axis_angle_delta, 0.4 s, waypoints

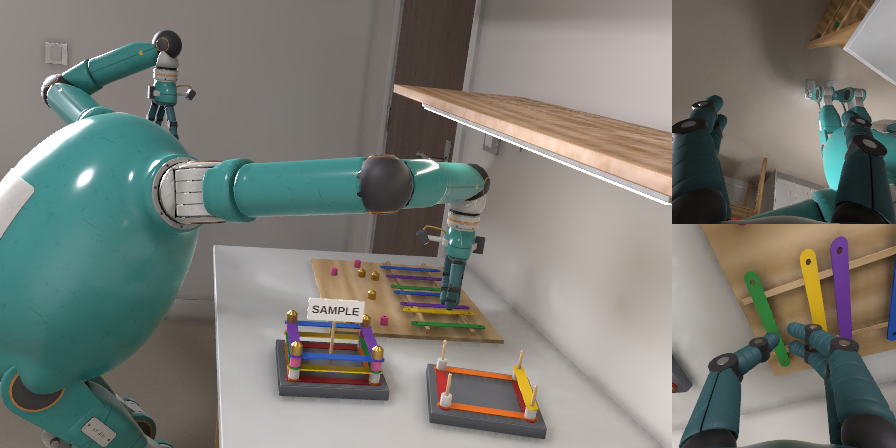R 541 -413 65, -1 0 -100, 68 73 0, 8, tips 0 -14 146, 12 12 146, -12 12 147. L 264 390 236, 0 -1 -100, 0 -100 1, 126, tips 0 75 145, 12 -74 147, -12 -74 147. Base. Camera -450 -1351 537, 58 78 -25, 82 -57 11

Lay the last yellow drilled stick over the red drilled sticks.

right position: 1.9 4.8 -1.1; rotation: -0.01 -0.02 1.00 14.9; gripper: 0.9; thumb: 0.0 0.1 -0.1; index: 0.0 0.0 0.0; middle: 0.0 0.0 0.0
left position: 0.0 0.0 0.0
base: 0.0 0.0 0.0
